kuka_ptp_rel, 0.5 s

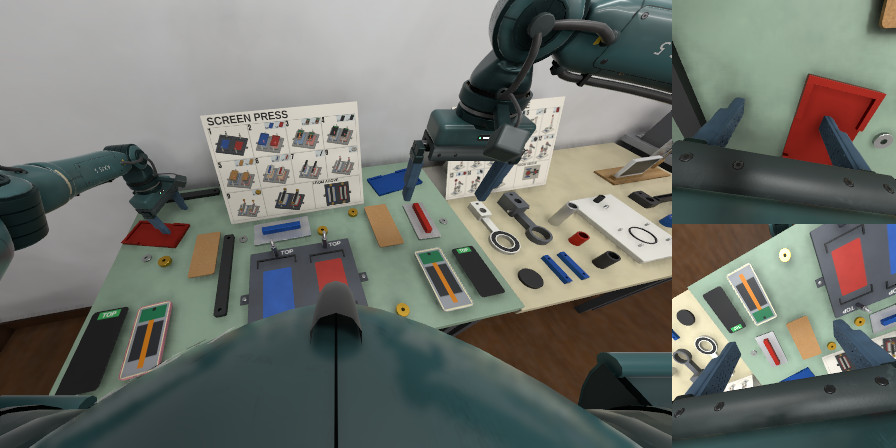R joints 109 49 -91 118 -72 96 -110, 378 -176 285, 0 0 -100, 0 100 0, 110. L joints 80 42 -112 33 -69 68 -105, 560 493 16, -1 0 -100, -100 8 1, 89. Torso joints 385. Base. Head 0 50. Camera 106 0 529, 64 0 -77, 0 -100 0

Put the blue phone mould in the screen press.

R: PTP_REL {A1 0.15, A2 -0.06, A3 0.09, A4 -0.13, A5 0.18, A6 0.15, A7 -0.03}
L: PTP_REL {A1 6.03, A2 3.20, A3 -3.85, A4 8.70, A5 -0.38, A6 0.76, A7 4.86}
SET_torso({t1 -1.5})
